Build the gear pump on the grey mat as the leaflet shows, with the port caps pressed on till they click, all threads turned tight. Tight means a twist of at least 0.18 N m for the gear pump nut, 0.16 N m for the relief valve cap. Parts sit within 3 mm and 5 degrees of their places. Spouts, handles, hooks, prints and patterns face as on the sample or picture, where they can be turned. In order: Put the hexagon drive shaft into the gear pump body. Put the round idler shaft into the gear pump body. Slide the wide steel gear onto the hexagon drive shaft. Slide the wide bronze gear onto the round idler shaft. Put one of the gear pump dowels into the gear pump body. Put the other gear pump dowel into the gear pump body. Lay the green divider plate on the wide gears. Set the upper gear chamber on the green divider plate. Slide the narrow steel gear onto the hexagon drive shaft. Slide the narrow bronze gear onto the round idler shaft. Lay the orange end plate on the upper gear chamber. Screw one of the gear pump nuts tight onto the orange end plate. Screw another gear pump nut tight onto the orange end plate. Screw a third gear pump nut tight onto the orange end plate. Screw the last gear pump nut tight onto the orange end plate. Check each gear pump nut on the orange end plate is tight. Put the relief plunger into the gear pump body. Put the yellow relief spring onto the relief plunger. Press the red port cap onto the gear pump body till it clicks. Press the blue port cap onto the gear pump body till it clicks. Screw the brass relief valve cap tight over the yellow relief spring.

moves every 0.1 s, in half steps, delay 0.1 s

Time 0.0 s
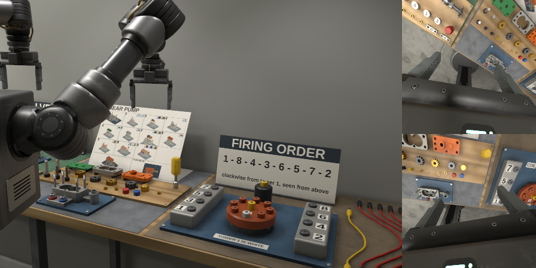C512 R459544546499600500600501497110e473475485 L343533562500600500600500497110e313473504

hold
B500500497
B500500489
B499500478
R502500498 B498500466
R504500496 B498500456
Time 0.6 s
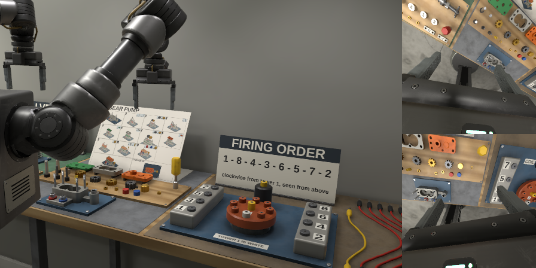C512 R462544543499600500600501494110e474475481 L346533563500600500600500495110e315473505

R504500494 L506498496 B498500447
B498500439
R502500498 B498500432
B497500426
B497500421
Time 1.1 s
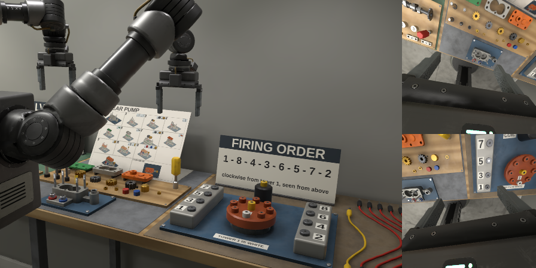C512 R486544515499600500596501472110e484475456 L378533561500600500596500473110e332473511

B496500417
B497500416
L502500498 B497500417
B497500417
B497500420
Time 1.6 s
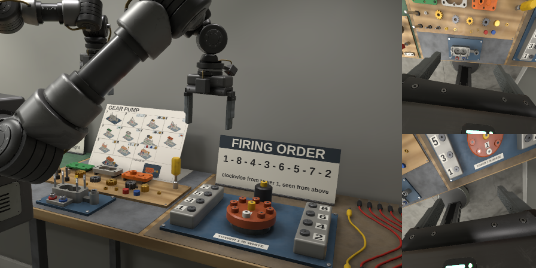C512 R507544472499600500584501445110e487475417 L417533547500600500584500446110e358473513

L498498500 B497500426
B497500431
B497500440
L496500502 B498500448
B498500458
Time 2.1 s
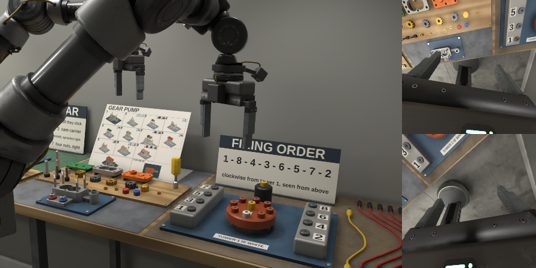C512 R514544432499600501568501426110e481475382 L445533527500600500568500427110e381473508

L498500504 B499500467
R500500504 L498500504 B499500479
B500500490
R500500506 L498500504
R498498506
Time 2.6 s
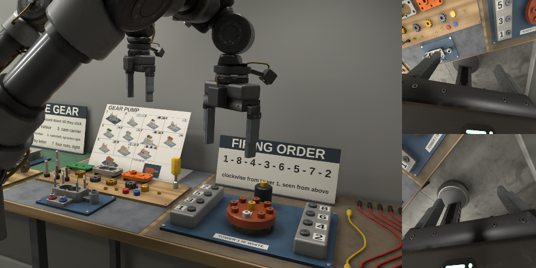C512 R515544419499600501561501421110e476475369 L454533519500600500561500421110e389473505

hold
hold
hold
hold
hold
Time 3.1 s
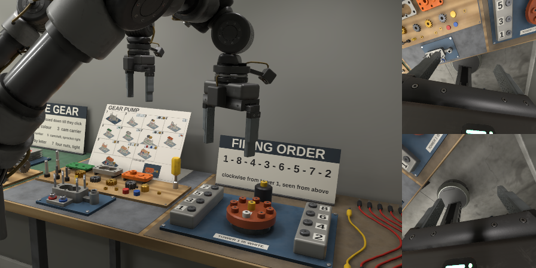C512 R514544419499600501561501421110e476475370 L453533519500600500561500421110e389473505

hold
R500494500 L500496500
R500484500e500486500 L500484500e500486500
R500472500e500470500 L500470500e500470502
R498458500e502456498 L498456500e500454504
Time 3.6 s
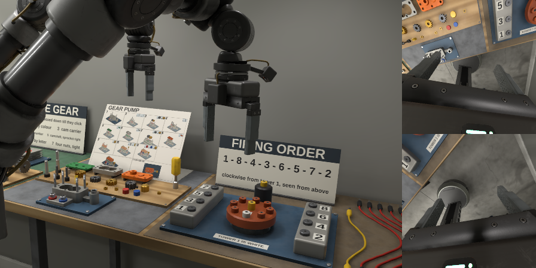C512 R515542420499600501561501421110e476475370 L454531519500600500561500421110e389472505

R498448500e498450500 L498448500e500450496
R498440500e496446504 L498440500e501450488
R500442500e496448504 L500444500e501452490
R500448500e498452502 L500450500e500454496
R500452500e500454500 L500454500e500454498
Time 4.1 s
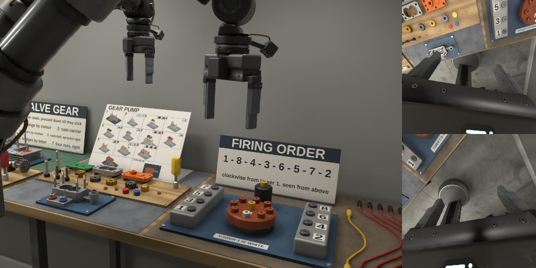C512 R514530419499600501561501421110e475463370 L453519519500600500561500421110e389461504

R500456500e500454500 L500454500e500454500
R500454500e500454500 L500454500e500454500
R500452500e500452500 L500452500e500454500
R500450500e500452500 L498452500e500452500
R500454500e500452500 L498452500e500452502
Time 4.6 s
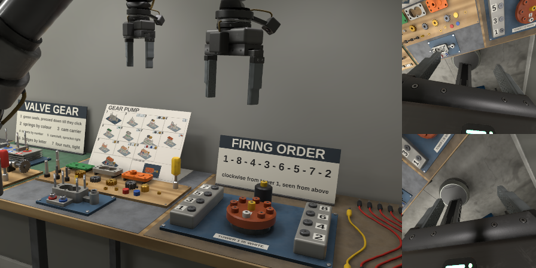C512 R514520419499600501561501421110e475452371 L453509519500600500561500421110e390450503

R500456500e502454498 L500456500e500454504
R498454500e502454498 L500454502e500452502
R498452500e500452500 L500454500e500452500
R500452500e500452500 L500452500e500454500
R500456500e502454500 L498456500e500454504
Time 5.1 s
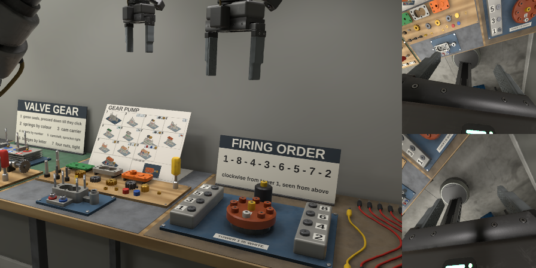C512 R514508419499600500561501421110e475441370 L453497519500600500561500421110e389439504

R500462500e506458496 L500462500e499454512
R500476500e506470494 L500476500e497466514
hold
hold
hold
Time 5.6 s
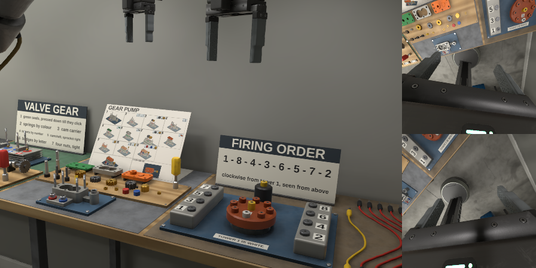C512 R514501419499600501561501421110e476433370 L453491519500600500562500421110e389430506

hold
R498498500
L498498500
L489502507500502500500
L481508515500504500460e474488526
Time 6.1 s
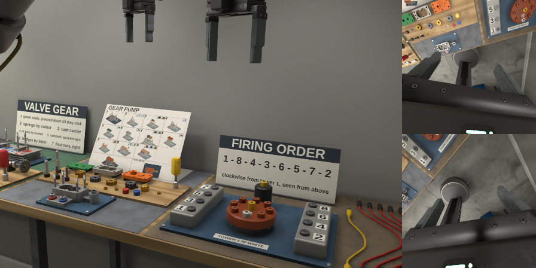C512 R514501419499600501561501421110e476433370 L453490519500600500561500421110e389430505

L461524531500508500460e451486558
L442542544500512500460
L425558556500514500460
L419568562500516500460
L419572562498516500460
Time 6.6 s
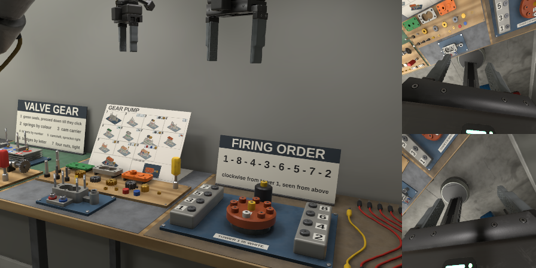C512 R514501419499600501561501421110e476433370 L442499528500600500555500416064e379429520

L421576560498518500473e427522590
L421576560500518500500
L421576558500518500500
L419576558500516500500e435550583
L419578560500516500500
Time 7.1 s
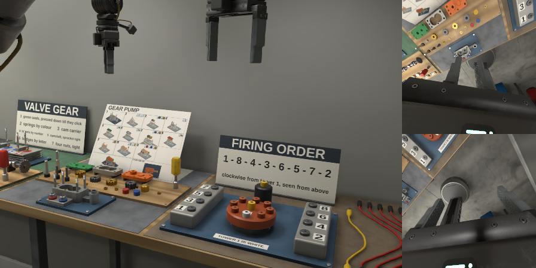C512 R514501419499600501561501421110e476433370 L423517542500600500542500409030e362434542

L419580562500516500500
L421578562500516500500
L421580560500516500500e435560559
L423576558500518500500e435564555
L421578558500518502500
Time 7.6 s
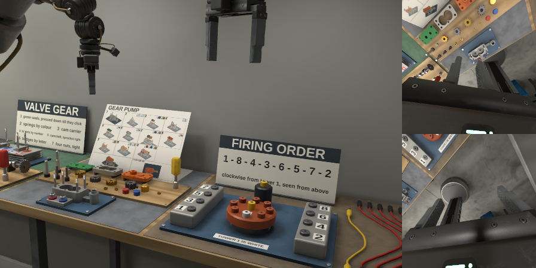C512 R514501420499600501561501421110e476433370 L405536557501600500530499405030e346447558

L421578560502516500500
L423580558502516500500e433570539
L421582558500516500500e431576537
L423580558500516500500
L423580558500516500500e434572523
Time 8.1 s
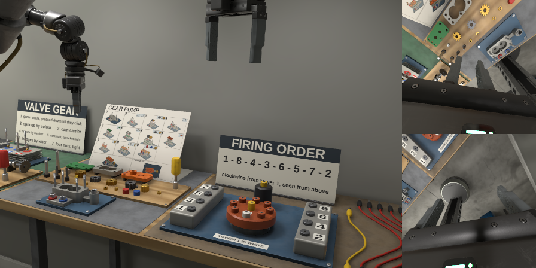C512 R514501420499600501561501421110e476433370 L387555570500600499516499401030e330464569

L423582558502516500500e434576519
L423582556502516500500e437574513
L425582556502516500500e437576509
L425584556500516500500e446570504
L430580553500514500500e450564500
